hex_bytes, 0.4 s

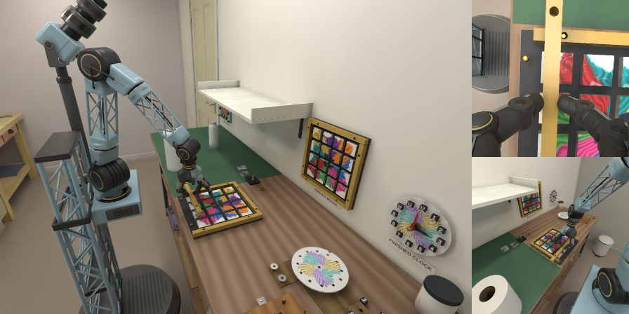R -218 675 1033, -7 96 26, 92 -4 40, 15, tips 0 -20 175, 30 106 172, 0 18 177, -30 95 176. Base. Camera 1734, 0 42 91, 100 -1 0

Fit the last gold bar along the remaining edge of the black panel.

5C265683B7FD7F7805FFE800800800800800800800800800800800800800800800
